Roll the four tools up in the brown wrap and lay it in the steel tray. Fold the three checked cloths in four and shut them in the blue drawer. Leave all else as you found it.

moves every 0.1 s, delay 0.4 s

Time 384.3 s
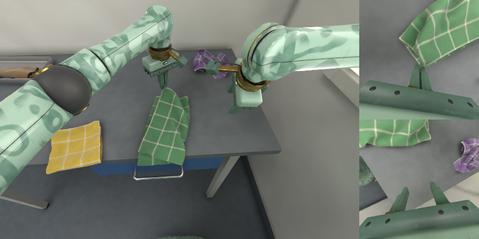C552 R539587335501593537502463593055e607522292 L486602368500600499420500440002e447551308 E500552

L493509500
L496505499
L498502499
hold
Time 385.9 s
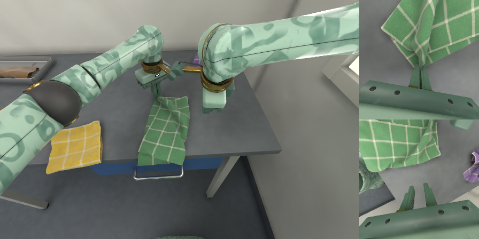C552 R519590332502596527507473596013e589520301 L478611367500600500422500438002e439558306 E500552

R460510493494502501500 L497501495
R461513493494502501500 L497501496500499500500
R462516493494503501500 L498501496500499500500
R465520494494503501500 L499501496
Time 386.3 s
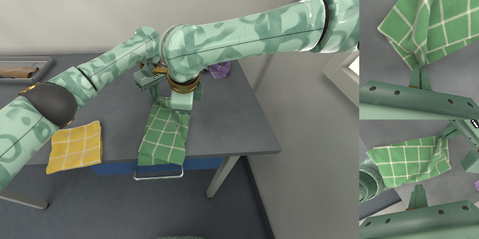C552 R501592329501598518511482598000e572521306 L477612365500600500423500436002e436559306 E500552

R474525495495503501500 L499501495500499500500
R483529496495502501500 L499501496500499499500
R492529498496502501500 L499501496500499500500
R498526499497502501500 L499501496500499500500
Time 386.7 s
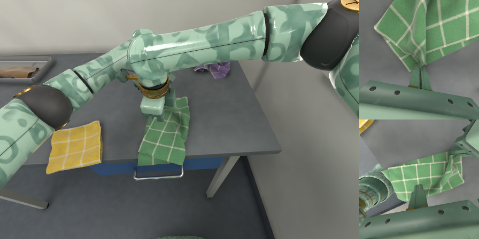C552 R485598326501600508516491598000e556526308 L476612363500600500424500435002e433560305 E500552

R500518499498501501500 L499502497
R501511499 L500503499
R500507500 L500504500
R501506500 L500504500
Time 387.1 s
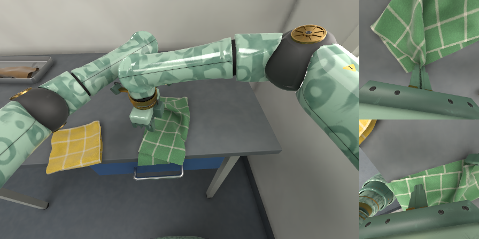C552 R478610325501600501519499598000e547535307 L476613362500600500425500434002e431561305 E500552

R500504500
hold
hold
hold
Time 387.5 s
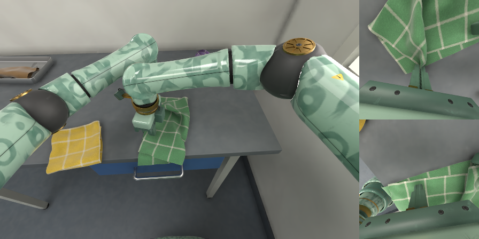C552 R478615325500600500519500598000e546539307 L475614361500600500425500434002e431562305 E500552

R500500496500498500500
R499500492500496500500
R497500490500495500500
R497500490500494500500
R497500490500494500500
R498500491500495500500
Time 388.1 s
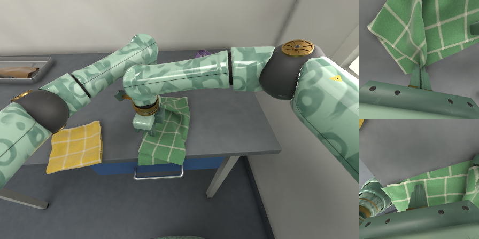C552 R478615324500600500519500598000e546540307 L476614361500600500425500434002e431562305 E500552

R497500491500495500500
R497500490500495500500
R497500490500495500500
R498500491500495500500
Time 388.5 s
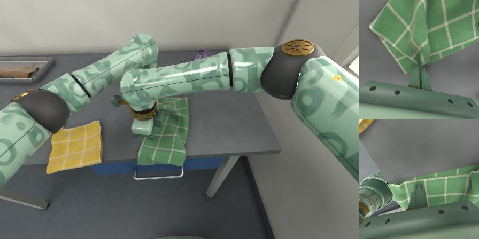C552 R477615320500600500511500599000e546540307 L476614361500600500425500434002e431562305 E500552

R499501494
hold
hold
hold
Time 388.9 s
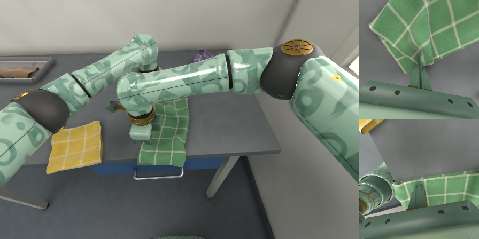C552 R476615317500600500503500600000e546540307 L476614361500600500425500434002e431562305 E500552

L501501501500500500512
R500502500 L503500502500500500526
L505499504
L506497505
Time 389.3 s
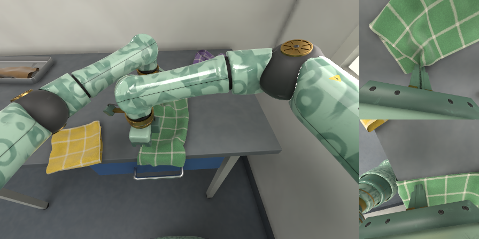C552 R476615315500600500501500600000e546540307 L476614361500600500425500434002e431562305 E500552

L504488504
L502479502500500500496
L503473503
L505474505
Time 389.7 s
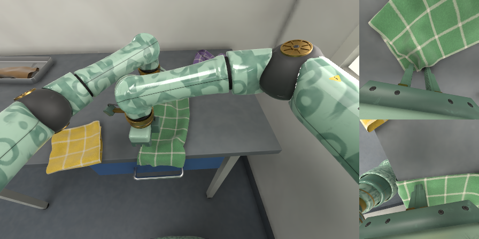C552 R476615315500600500501500600000e546540307 L477614363500600500425500434028e433562305 E500552

L505483504
hold
hold
hold
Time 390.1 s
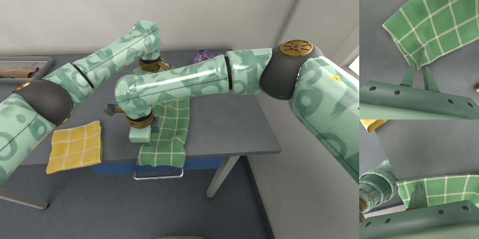C552 R476615315500600500501500600000e546540307 L478606364500600500425500434024e435558306 E500552

L501506498500500500488
L502513497500500500476
L503517496
L503516497
L503512498
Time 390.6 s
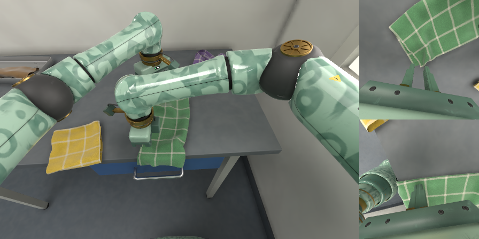C552 R476615315500600500501500600000e546540307 L479603365500600500425500434024e436555307 E500552

L501509500
L500507500
L500507500
L500507500
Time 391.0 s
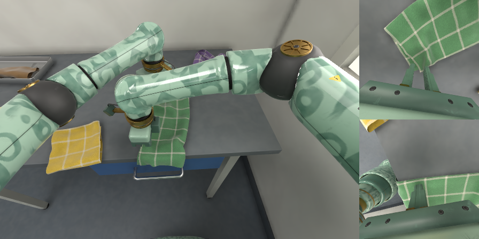C552 R476615315500600500501500600000e546540307 L480609364500600499425500434024e437558306 E500552

L500507500
L501504502
L501501505
L502501506
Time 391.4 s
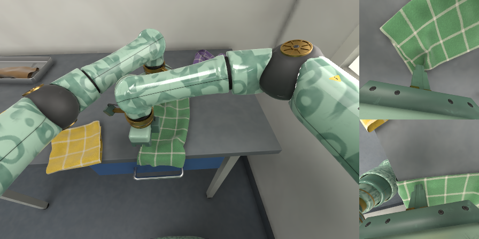C552 R476615315500600500501500600000e546540307 L481613364500600500425500434000e437560306 E500552

L502501506
L502501506
L502500506
L502494505
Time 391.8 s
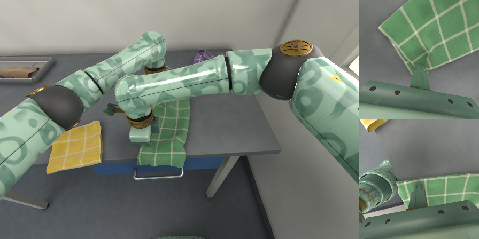C552 R476615315500600500501500600000e546540307 L481614365500600499425500434000e439560306 E500552

L501488504
L500489502
hold
hold
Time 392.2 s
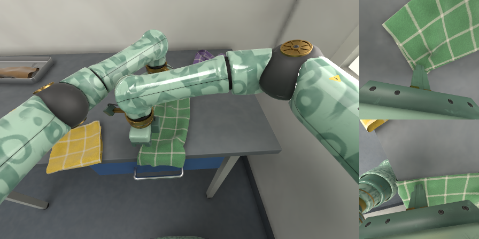C552 R476615315500600500501500600000e546540307 L482614367500600499425499434000e443559306 E500552

L500499500
hold
hold
R501485499 L499482500501500500510
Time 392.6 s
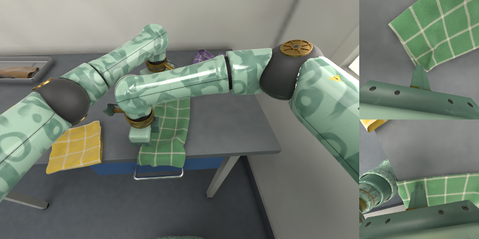C552 R476615315500600500501500600000e546540307 L482611368500600499425500434000e444557307 E500552

R502468500 L496465499500499500512
R504456500500499500500 L489456495500495500500
R508455501500499500510e510467499 L483459490500491500506e472482503
R518461505501500500507 L472470484500487500500
R529469508503500499503 L463481478499484500506
R538480511505500499500 L459491474498483500500
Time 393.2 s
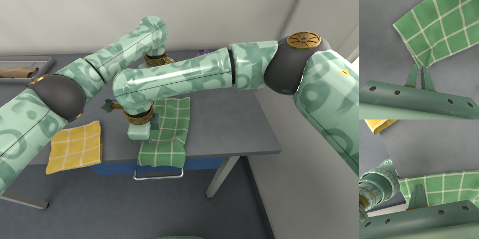C552 R476609315500600500501500600000e547536307 L481604368500600500426500433012e442554307 E500552

R543488514507500500510 L458493473499482500506
R545494515508501500500 L459495473499482500500
R546496515509501500509 L458495473498482500506
R546497515509500499500 L459496474498483500500
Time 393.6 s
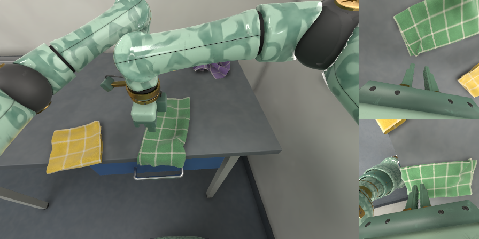C552 R484594317500600503500497600013e555524307 L471591362500600501438501422024e426550307 E500552

R546497515509500499510 L462496476499484500504
R545497515509500499500 L467496479499486500500
R545496515509500499508 L473497482499489500500
R543496514509500499500 L484499489499493500500
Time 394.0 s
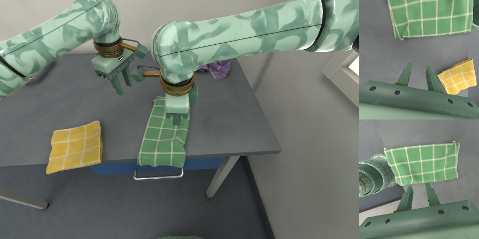C552 R502590323499599514501486599032e573520306 L454588352500600501459501409036e405548300 E500552

R541497513508500500506
R536498512507500500500 L499500499
R529498509506501500500
R516498505
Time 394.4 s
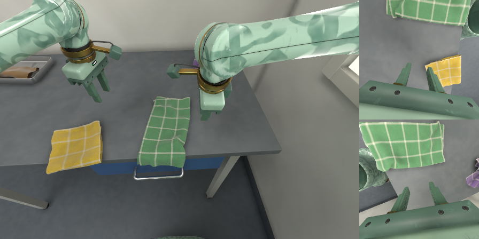C552 R520589330500596527500473596050e591520301 L440587343500600501478501402040e391545291 E500552

R506499501501500499500
hold
hold
hold
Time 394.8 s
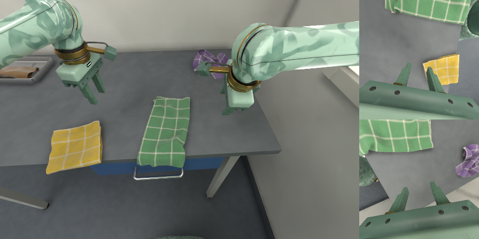C552 R535588335499593537500463593056e604523294 L438587342500600500481500402040e389545290 E500552

B497504501
B493510502
B489518504
B484526505
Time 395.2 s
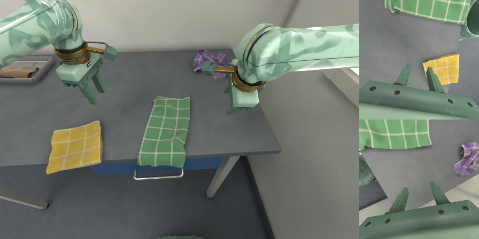C552 R537588335500593537500463593056e605523293 L438587342500600500481500402040e390545290 E500552

L499499499 B480532507
B477537508
L500499499 B475541509
B473543509
